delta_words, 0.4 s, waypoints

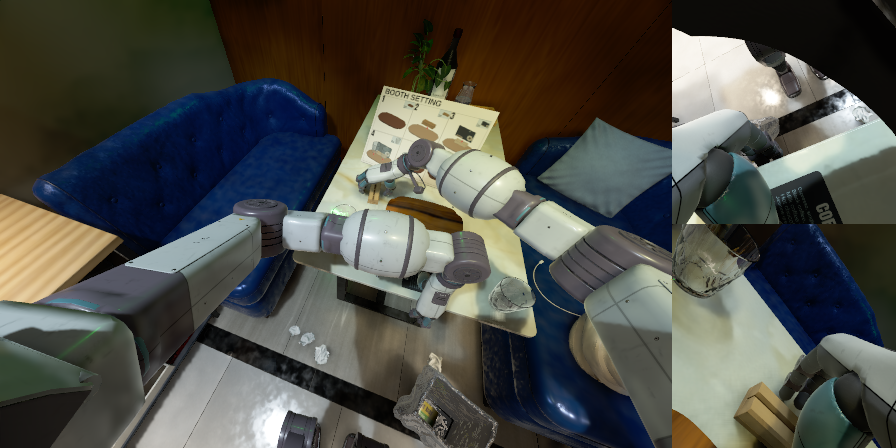R 151 606 632, 1 95 30, -98 -5 21, 68, tips 21 14 153, 30 103 155, 6 102 155. L 247 656 253, 8 84 53, 13 -54 83, 119, tips 21 17 151, 30 -130 154, 6 -130 154. Base. Camera 1349, 0 79 61, 100 0 0

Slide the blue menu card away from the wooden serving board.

R down 1 away 1 tipaway 0 close 7t500505500i500496500m500495500 L left 4 down 3 near 8 tipnear 1 close 7t501494502i500500500m500500500 B500500500
